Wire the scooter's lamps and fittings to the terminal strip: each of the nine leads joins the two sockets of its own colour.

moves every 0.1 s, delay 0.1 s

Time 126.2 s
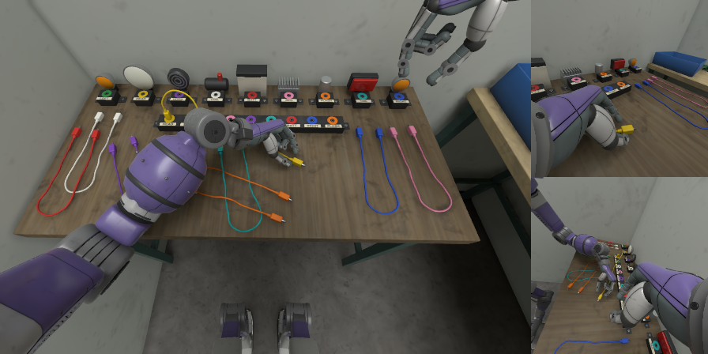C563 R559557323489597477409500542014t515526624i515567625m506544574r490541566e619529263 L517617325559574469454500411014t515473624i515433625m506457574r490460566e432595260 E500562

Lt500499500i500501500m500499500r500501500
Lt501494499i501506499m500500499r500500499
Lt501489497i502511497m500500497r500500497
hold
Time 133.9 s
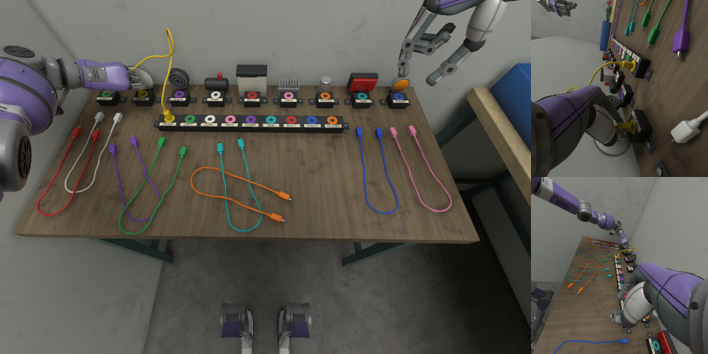C562 R559557323489597477409500542014t515526624i515567625m506544574r490541566e619529264 L409610379508573568401511501000t513462623i516440624m507455563r490457556e412558287 E500562

Le506491508
L498510498
hold
hold
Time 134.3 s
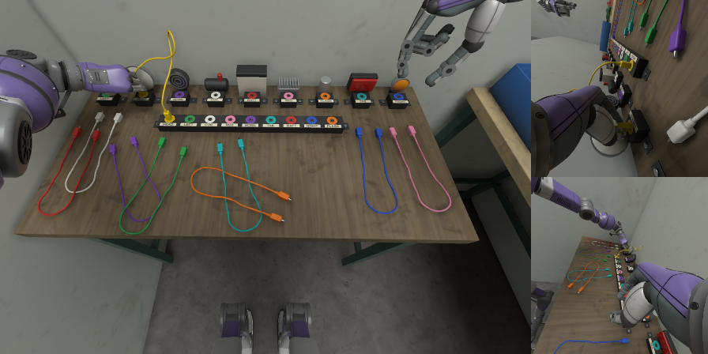C562 R559557323489597477409500542014t515526624i515567625m506544574r490541566e619530264 L409612379509573568401511501000t513462623i516440624m507455563r490457556e414554290 E500562

hold
hold
hold
L498505500t507472486
L500500500
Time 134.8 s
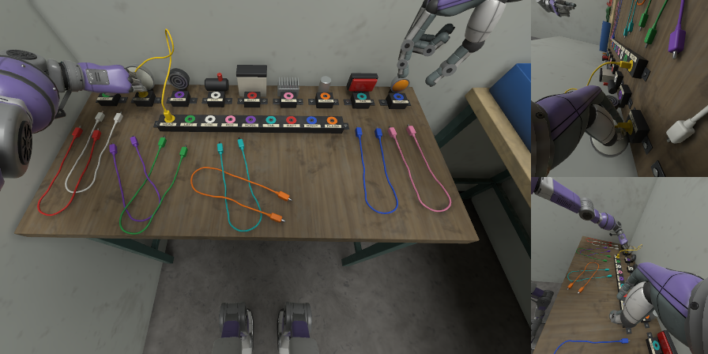C562 R559557323489597477409500542014t515526624i515567625m506544574r490541566e619530264 L409612379509573568401511501000t513462623i516440624m507455563r490457556e414554290 E500562

L503495499t506476489i505527488
L504494499t502489496i502511496
L503495499t499499500i500499500
Lt498500499i499498500
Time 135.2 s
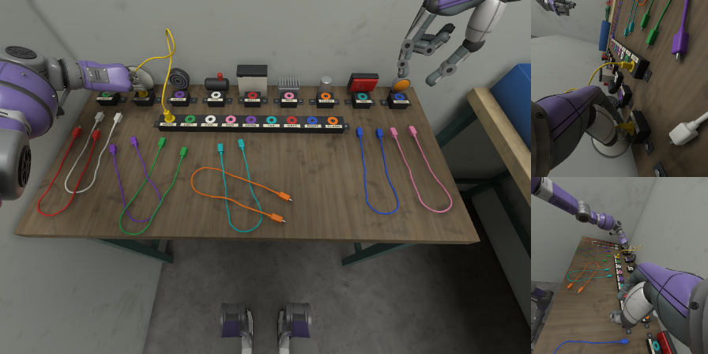C563 R559557323489597477409500542014t515526624i515567625m506544574r490541566e619529263 L410611378508574567400510501001t515464623i516441625m507455563r490457556e411560284 E500562

Lt499500499i499497500
Lt499500499i499497500
L500499500i500498500
L501489498t500505500i500496500m500501503r500501503
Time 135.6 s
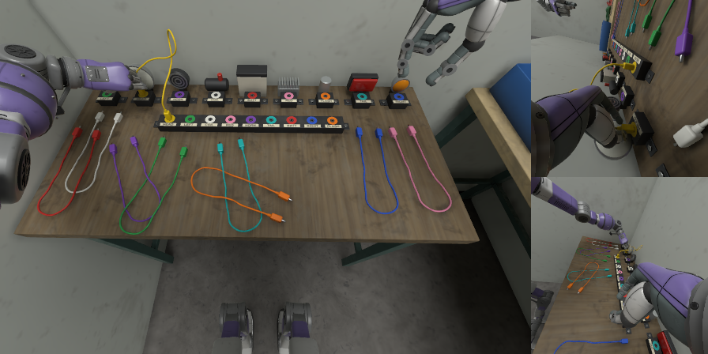C563 R559557323489597477409500542014t515526624i515567625m506544574r490541566e619529263 L410610378508574567401510501006t513467623i515438625m507455563r490457556e410561284 E500562

L502476495t501507501m500501504r500501505
L506464491499501500500i500497501m500500506r500501505
L512456488499502500500t501503501m500500506r500501505
L517457487496506503500t501501500m500500503r500501505
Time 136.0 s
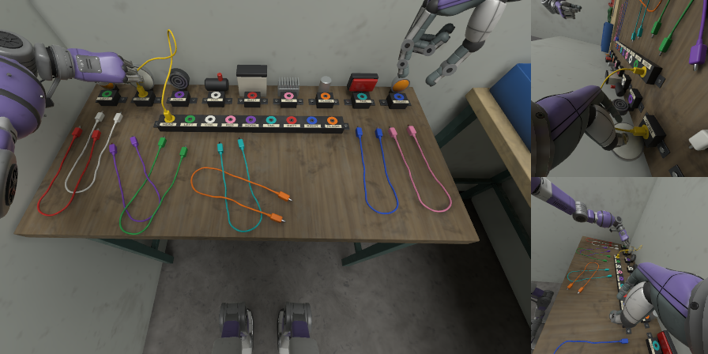C563 R559557323489597477409500542014t515526624i515567625m506544574r490541566e619529263 L411600376508574567400510501013t514473624i515433625m507456567r490458560e405563278 E500562

L519463487492512505500t501500500m500500502r500501504
L519471489490515507500m499500502
L520476489490515507500
L519481489490515508500m500500502
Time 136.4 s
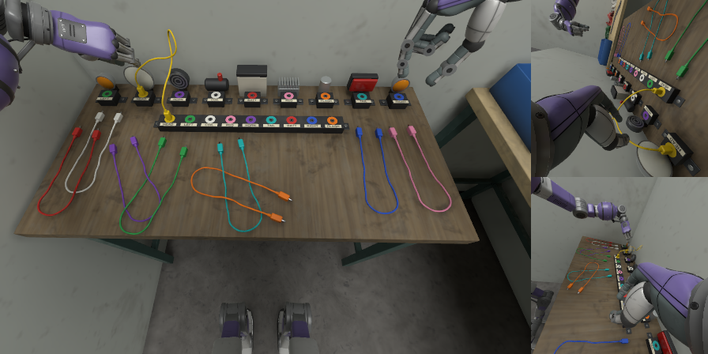C563 R559557323489597477409500542014t515526624i515567625m506544574r490541566e619529263 L419585370511581558401503515014t515474624i516433626m507456571r490459565e402557279 E500562

L519483490490515508500m500500502
L519486490491515508500i499500500m500500502
L520488490492516508500
L519490490492516509500m500500501
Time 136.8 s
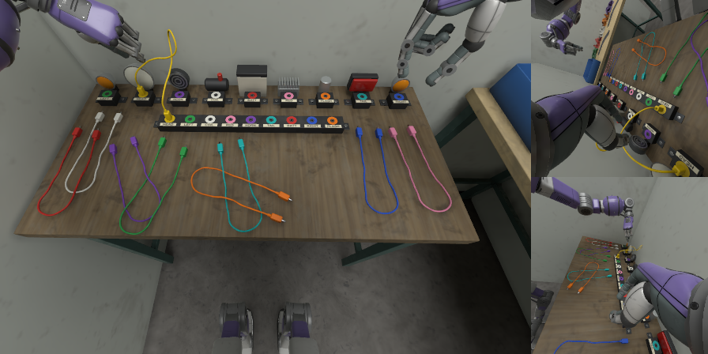C563 R559557323489597477409500542014t515526624i515567625m506544574r490541566e619529263 L427578365513589543407496536014t515474624i515433626m506457573r490459565e407549287 E500562

L519491490492516509500
L518493490493515509500e514484513
L518494490494516509500e512483511
L518496489494516509500e511483510
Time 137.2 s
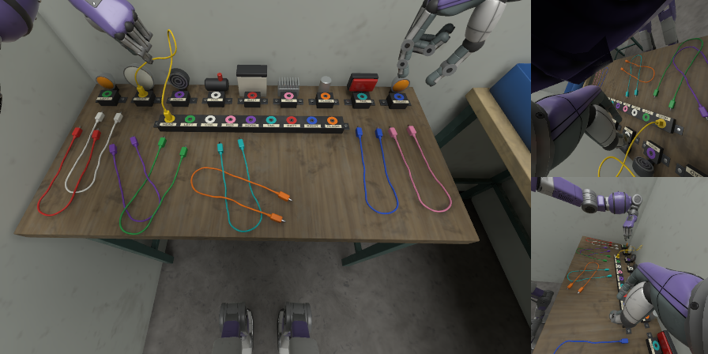C563 R559557323489597477409500542014t515526624i515567625m506544574r490541566e619529263 L435574360509595531419489557014t515474624i515432626m506457574r490459565e414543293 E500562

L518497490494516509500e512484508
L517498490495516509500e511485508
L517499489496516509500e510487507
L517500489496516509500e510487505
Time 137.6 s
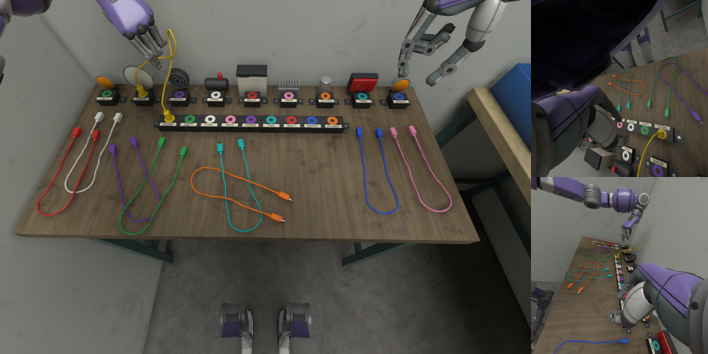C563 R559557323489597477409500542014t515526624i515567625m506544574r490541566e619529263 L443572355502598521437485576014t515474624i515432626m506457574r490459565e418535297 E500562

L516500489496517509500e511485506
L516501490497517509500e510487504
L515502490498516508500e509487505
L515503489498517508500e509488504
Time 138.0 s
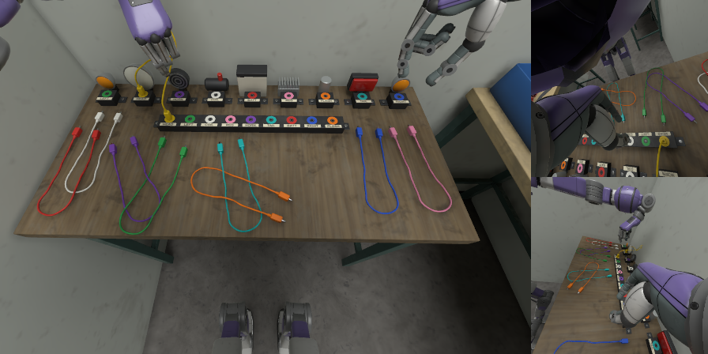C563 R559557323489597477409500542014t515526624i515567625m506544574r490541566e619529263 L449573351493598517461482590014t515474624i515432626m506457574r490459565e423530300 E500562

L515504489498518509500e511490504
L515505489498517509500e512492505
L514505489499517508500e509492503
L513505490499517507500e509489502
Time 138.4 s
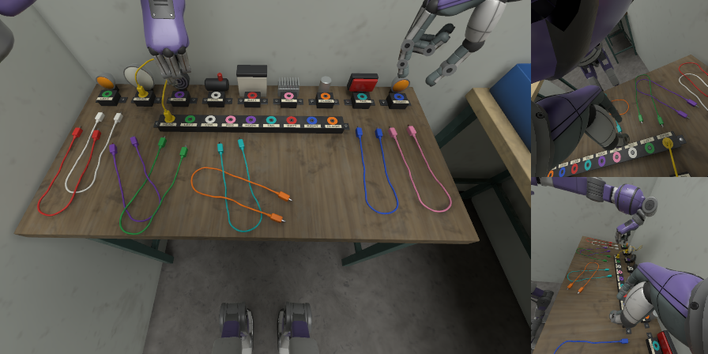C563 R559557323489597477409500542014t515526624i515567625m506544574r490541566e619529263 L455574346485597517487481597014t515474624i515432626m506457574r490459565e427525301 E500562

L513505490499517507500e511487503
L513507489500518508500e512484503
L512508490500518508500e513483502
L511507490500517507500e513483501
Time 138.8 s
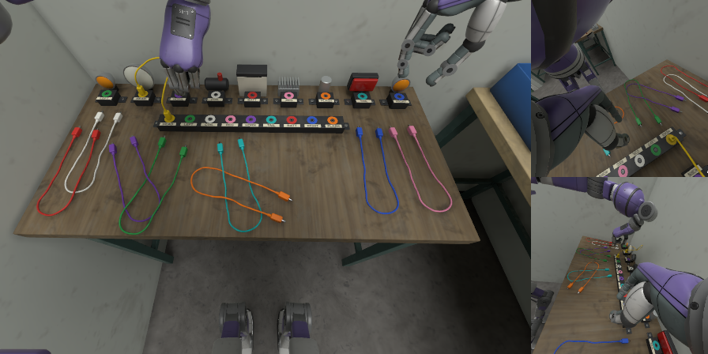C563 R559557323489597477409500542014t515526624i515567625m506544574r490541566e619529263 L461577341479595521515482597014t515474624i515432626m506457574r490459565e431520302 E500562

L511509489500517507500e515483501
L511509490501518507500e515482500
L510510490501518507500e515488501
L510510490501518507500e511496501
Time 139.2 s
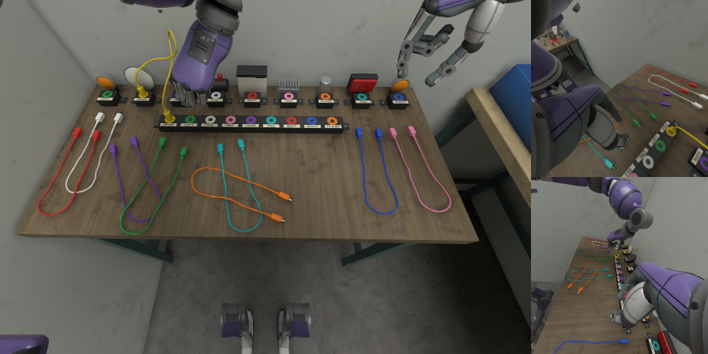C563 R559557323489597477409500542014t515526624i515567625m506544574r490541566e619530263 L465581338475593528542484589014t515474624i515432626m506457574r490459565e437513303 E500562

L509510490502518506500e509501502
L509512490502518506500e510501502
L509512491502518506500
L508513491502518507500
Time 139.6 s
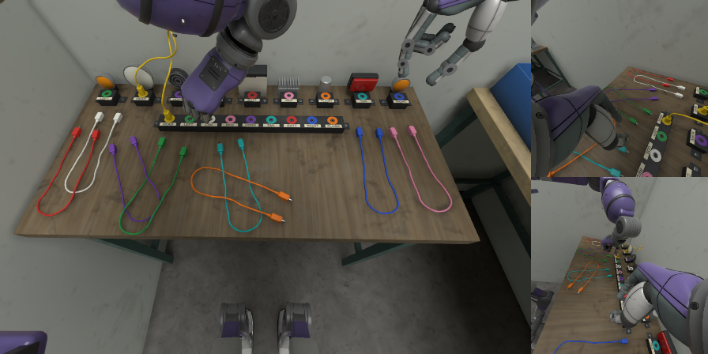C563 R559557323489597477409500542014t515526624i515567625m506544574r490541566e619529263 L469585334475589538566487574014t515474624i515432626m506457574r490459565e442511303 E500562

L507514491502518506500e507507502
L507515491502518506500e507508502
L507516492503518506500
L506519492503518506500
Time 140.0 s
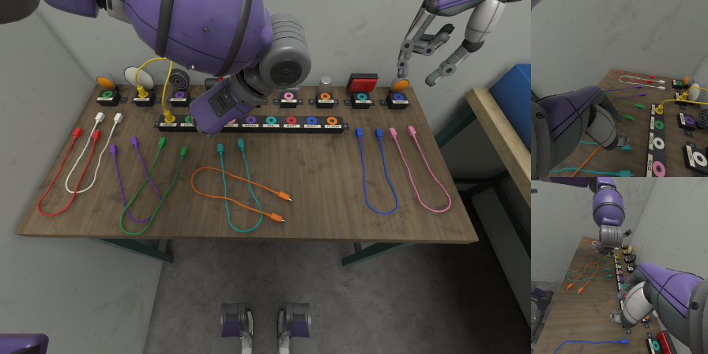C563 R559557323489597477409500542014t515526624i515567625m506544574r490541566e619530263 L473591330478586547584492553014t515474624i515432626m506457574r490459565e446514304 E500562

L505519492503517505500
L505523492503516505500
L505528493503515504500
L504531496502510503500
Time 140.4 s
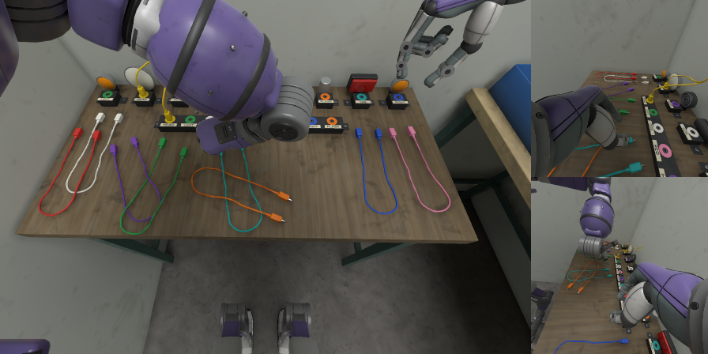C563 R559558323489597477409500542014t515526624i515567625m506544574r490541566e619530264 L475600327484582556595498530014t515474624i515432626m506457574r490459565e451519305 E500562

L502530499e503529502
L501521500e498524501
Le497511500
hold
